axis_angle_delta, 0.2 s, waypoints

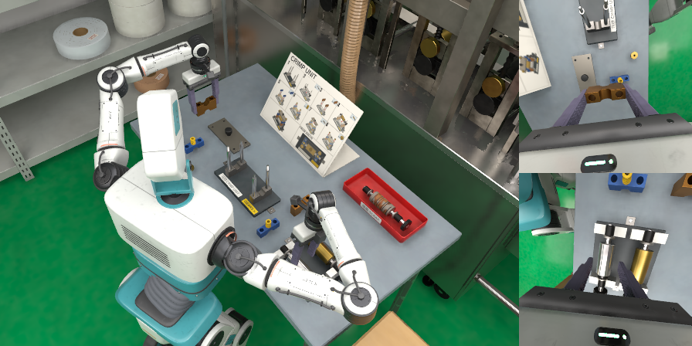R 265 -310 90, -17 5 -98, 93 -31 -18, 60. L 534 290 219, 0 0 -100, -95 31 0, 84. Base. Camera -440 -624 1422, 53 36 -77, 57 -82 0

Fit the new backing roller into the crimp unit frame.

right position: -0.1 -0.1 -0.1; rotation: 0.34 -0.92 0.17 0.1
left position: 0.0 0.0 0.2; gripper: 7.4
base: 0.0 0.0 0.0
